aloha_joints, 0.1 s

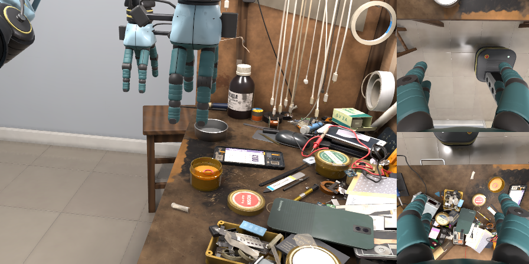R joints 123 -5 -105 56 -54 95 148, 483 59 237, 0 0 -100, 0 100 0, 112, tips 19 -66 131, 19 66 131, -19 66 131, -19 -66 131. L joints 35 120 -26 129 -63 84 -68, 311 390 157, 0 0 -100, 0 -100 0, 112, tips 19 66 131, 19 -66 131, -19 -66 131, -19 66 131. Torso joints 548. Camera 543 -437 417, -9 90 -43, 99 12 4
[0.612, 2.096, -0.452, 2.251, -1.101, 1.473, -1.186, 1.00, 0.019, 0.066, 0.131, 0.019, -0.066, 0.131, -0.019, -0.066, 0.131, -0.019, 0.066, 0.131, 2.139, -0.084, -1.830, 0.975, -0.937, 1.656, 2.583, 1.00, 0.019, -0.066, 0.131, 0.019, 0.066, 0.131, -0.019, 0.066, 0.131, -0.019, -0.066, 0.131, 0.548]

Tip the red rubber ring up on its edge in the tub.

[0.613, 2.097, -0.439, 2.243, -1.092, 1.486, -1.188, 1.00, 0.019, 0.066, 0.131, 0.019, -0.066, 0.131, -0.019, -0.066, 0.131, -0.019, 0.066, 0.131, 2.145, -0.090, -1.828, 0.960, -0.933, 1.668, 2.577, 1.00, 0.019, -0.066, 0.131, 0.019, 0.066, 0.131, -0.019, 0.066, 0.131, -0.019, -0.066, 0.131, 0.525]
